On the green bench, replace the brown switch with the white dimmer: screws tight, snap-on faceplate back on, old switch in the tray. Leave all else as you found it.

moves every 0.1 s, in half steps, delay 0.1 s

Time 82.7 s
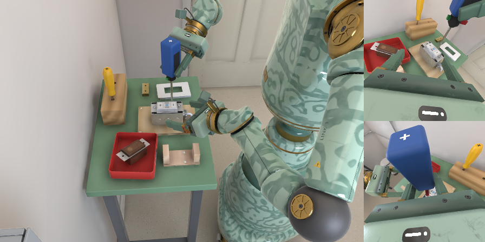C548 R499639421449551431420501560042e537585526 L505661399432545558565500576096e559614301

R515516502e507520502
R507512502
hold
hold
R502498499
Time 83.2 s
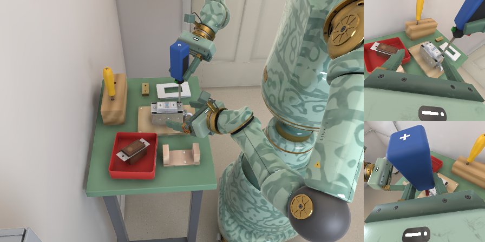C548 R502642421449551431420501560042e538587527 L505661399432545558565500576096e559614301

hold
hold
hold
R501502502
R500506503
R500508503
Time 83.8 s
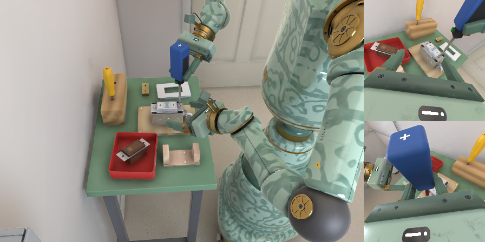C548 R502643421449551431420501559042e538588526 L505661399432545558565500576096e559614301

R501510502
R502512499
R502512499
R501512502
R500516500
